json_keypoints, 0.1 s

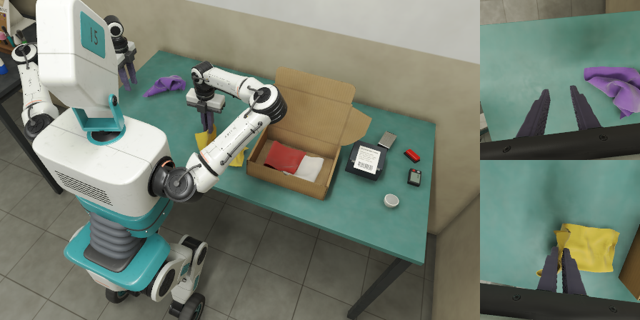R 416 -109 102, 0 0 -100, 8 -100 0, 8. L 494 296 128, 0 0 -100, 100 7 0, 39. Base. Camera -360 -579 1018, 58 25 -77, 40 -91 1
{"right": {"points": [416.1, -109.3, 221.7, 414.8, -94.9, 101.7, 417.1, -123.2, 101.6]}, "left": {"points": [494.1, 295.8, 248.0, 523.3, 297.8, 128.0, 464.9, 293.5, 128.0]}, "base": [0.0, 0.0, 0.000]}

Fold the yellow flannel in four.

{"right": {"points": [417.3, -130.8, 224.7, 416.7, -119.2, 104.6, 418.9, -143.5, 104.7]}, "left": {"points": [494.2, 295.6, 247.9, 523.4, 297.8, 127.9, 465.0, 293.4, 128.0]}, "base": [-0.1, 0.0, 0.000]}
